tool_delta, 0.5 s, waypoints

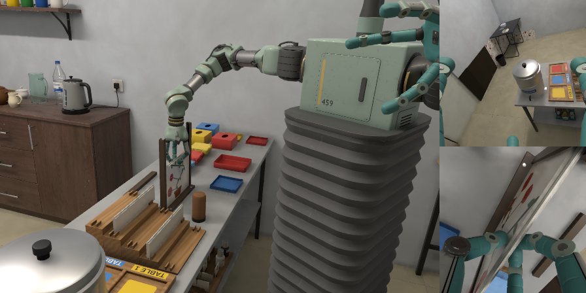R -154 522 1256, -1 100 0, -95 -1 32, 11, tips 0 -16 145, 9 9 144, -8 9 145. L 239 38 535, -96 29 -4, -9 -15 98, 142, tips 0 82 147, 71 -41 147, -71 -41 147. Base. Camera 694, 1 34 94, 100 -4 0

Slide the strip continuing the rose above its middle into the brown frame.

R508501388500500500530t500488501i516506502m483506502 L500500500500500500500 B500500500
